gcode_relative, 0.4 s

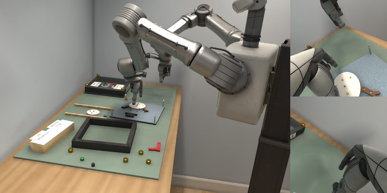R 538 -265 120, 0 0 -100, 27 -96 0, 21, tips 15 25 122, 17 77 124, 7 47 80, -11 44 71. L 578 -67 63, -11 -4 -99, -25 97 -1, 69, tips 9 8 133, 16 -108 135, 7 -47 76, -11 -44 67. Base. Camera -131 1250 635, 42 -84 -35, -88 -47 6

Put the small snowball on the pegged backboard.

T1 G91 G1 X0.0 Y0.0 Z0.0 A0.0 B0.0 C0.0 S21.0
T2 G91 G1 X-0.3 Y0.8 Z26.6 A0.0 B0.0 C0.0 S68.1
T2 M100 (thumb) 0.3 -2.4 0.0
T2 M100 (middle) 0.0 0.1 1.4
T2 M100 (ring) 0.0 0.9 2.3
